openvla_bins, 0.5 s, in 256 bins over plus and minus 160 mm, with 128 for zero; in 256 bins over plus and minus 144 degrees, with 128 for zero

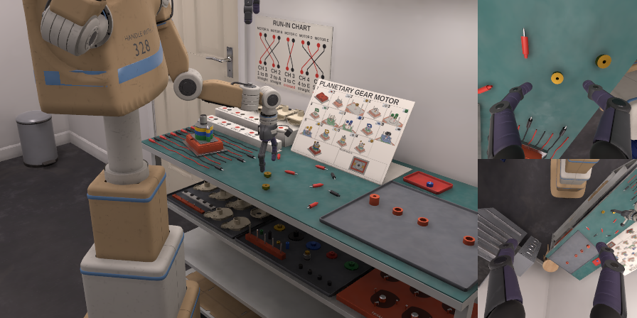R 30 -322 1164, 1 92 40, 14 -39 91, 126, tips 0 -74 146, 0 74 147. L 102 12 1848, 2 92 40, -42 37 -83, 84, tips 0 51 146, 0 -50 147. Base. Camera 809, -1 -92 -40

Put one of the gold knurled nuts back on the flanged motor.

128 128 128 128 128 128 255 128 128 128 128 128 128 126 134 131 128 128 128 114 128 117 128 128 139 128 128 128 128
